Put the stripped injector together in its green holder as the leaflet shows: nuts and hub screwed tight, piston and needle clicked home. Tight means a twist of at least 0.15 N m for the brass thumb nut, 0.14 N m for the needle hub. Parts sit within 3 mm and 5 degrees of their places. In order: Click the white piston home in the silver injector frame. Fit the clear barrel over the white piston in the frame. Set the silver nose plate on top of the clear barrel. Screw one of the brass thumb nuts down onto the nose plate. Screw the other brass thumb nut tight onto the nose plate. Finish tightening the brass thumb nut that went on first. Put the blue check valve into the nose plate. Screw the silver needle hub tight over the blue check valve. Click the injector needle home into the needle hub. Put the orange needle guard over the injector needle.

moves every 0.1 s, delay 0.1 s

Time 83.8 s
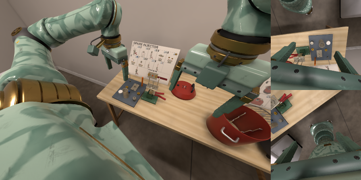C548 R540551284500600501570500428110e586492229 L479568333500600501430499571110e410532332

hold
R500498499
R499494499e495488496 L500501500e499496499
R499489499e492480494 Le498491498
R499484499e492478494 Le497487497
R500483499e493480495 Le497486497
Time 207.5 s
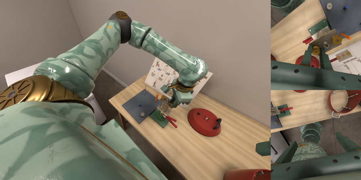C548 R570550244500600500570500428110e606492181 L549602314500600503508497600022e488524341

L499499500500535500500
L499499500500537500500
L499499500500537500500
L500499500500536500500
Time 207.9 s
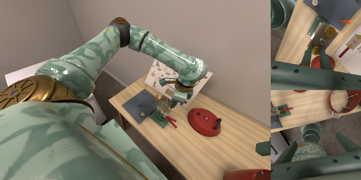C548 R570550244500600500570500428110e606492181 L549602314500600503557498582022e486529343

L500499500500537500500
L500499500501534500500
L500499500501522500500
hold
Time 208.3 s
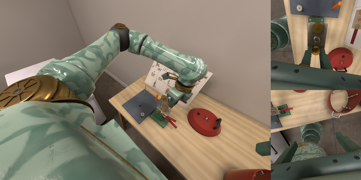C548 R570550244500600500570500428110e606492181 L549602314500600503587499549022e486532343

hold
hold
L500499500500507500500
L500499500500514500500
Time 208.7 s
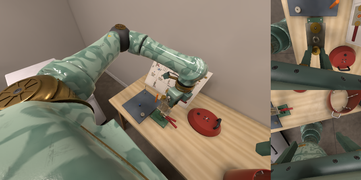C548 R570550244500600500570500428110e606492181 L549602314500600503589499545022e486533343

L499499500500518500500
L499499500500517500500
L500499500500511500500
hold
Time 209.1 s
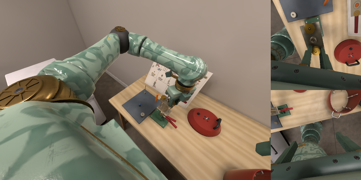C548 R570550244500600500570500428110e606492181 L549602314500600502597499525022e485535344

hold
L500499500501506500500
L500499500501510500500
L500499500500508500500
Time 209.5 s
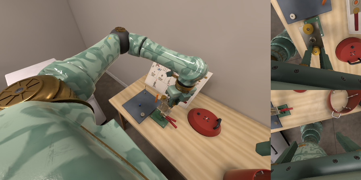C548 R570550244500600500570500428110e606492181 L549602314500600503598500518022e486535344

hold
hold
L500499500500506499500
L500499500500510499500
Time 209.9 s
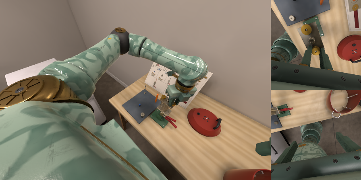C548 R570550244500600500570500428110e606492181 L549602314500600502599500513022e485535344

L500499500501508500500
L500499500501503500500
hold
hold
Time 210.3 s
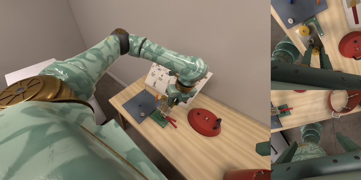C548 R570550244500600500570500428110e606492181 L549602314500600503600500507022e485536344

L500499500500508500500
L500499500500515500500
L500499499500512499500
hold
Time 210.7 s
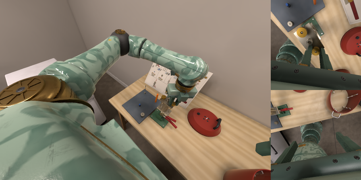C548 R570550244500600500570500428110e606492181 L549602314500600503600500493021e485537344

hold
L500499500500500500512
hold
hold
